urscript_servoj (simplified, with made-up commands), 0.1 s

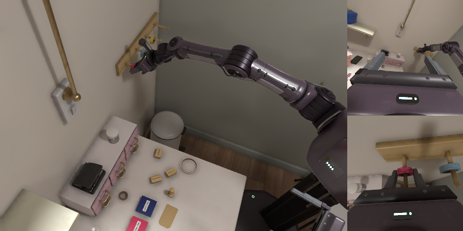R joints 115 45 132 50 26 10 20, 486 -848 356, 45 -52 -73, -76 -65 0, 42. L joints 28 25 -2 139 -68 -12 -79, 430 1 595, 46 -89 -7, -81 -45 37, 110. Torso joints 843. Camera 825 2 1267, -34 -47 -81, -88 47 9
right: servoj([2.0053, 0.7807, 2.2982, 0.8735, 0.4584, 0.1687, 0.3515])
right: rq_move(157)
left: servoj([0.4822, 0.4446, -0.0360, 2.4186, -1.1828, -0.2164, -1.3723])
left: rq_move(0)
set_torso([0.843])

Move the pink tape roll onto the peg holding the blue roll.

right: servoj([2.0007, 0.7847, 2.3014, 0.8649, 0.4598, 0.1751, 0.3531])
right: rq_move(162)
left: servoj([0.4827, 0.4442, -0.0369, 2.4180, -1.1827, -0.2170, -1.3726])
